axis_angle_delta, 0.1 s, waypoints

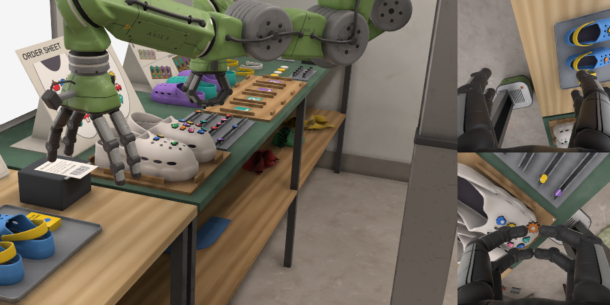R 468 -83 124, -3 9 -100, -78 -62 -3, 14, tips 19 -15 131, 18 15 131, -18 7 127, -18 -8 128. L 414 594 227, 0 0 -100, 97 -26 0, 126, tips 18 74 147, 18 -74 147, -18 -74 147, -18 74 147. Base. Camera -87 1448 626, 28 -89 -36, -95 -32 4

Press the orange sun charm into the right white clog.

right position: 0.7 7.5 0.0; rotation: 0.07 -0.20 0.98 6.0; gripper: 0.0; thumb: 0.0 0.7 -0.4; index: 0.0 -1.0 -0.6; middle: 0.0 -0.2 -0.1; ring: 0.0 0.3 -0.1
left position: 0.0 0.0 0.0; rotation: -0.08 -0.06 -1.00 0.3
base: 0.0 0.0 0.0
